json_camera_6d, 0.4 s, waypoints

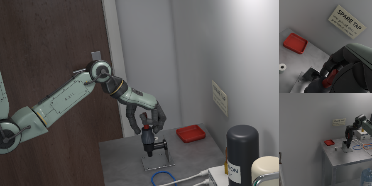R 23 117 1478, 13 91 39, 99 -15 3, 39, tips 20 27 149, 31 85 150, 8 85 150, -14 48 79. Camera 821, -12 -91 -39
{"arm": {"position": [0.023, 0.117, 1.478], "rotation": [-0.088, -0.382, 0.920, 0.988, -0.150, 0.032], "gripper": 0.039, "thumb": [0.020, 0.027, 0.149], "index": [0.031, 0.085, 0.150], "middle": [0.008, 0.085, 0.150], "ring": [-0.014, 0.048, 0.079]}}

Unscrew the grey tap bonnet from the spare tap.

{"arm": {"position": [0.023, 0.117, 1.479], "rotation": [0.453, -0.398, 0.798, 0.882, 0.072, -0.465], "gripper": 0.039, "thumb": [0.020, 0.027, 0.149], "index": [0.031, 0.085, 0.150], "middle": [0.008, 0.085, 0.150], "ring": [-0.014, 0.048, 0.079]}}
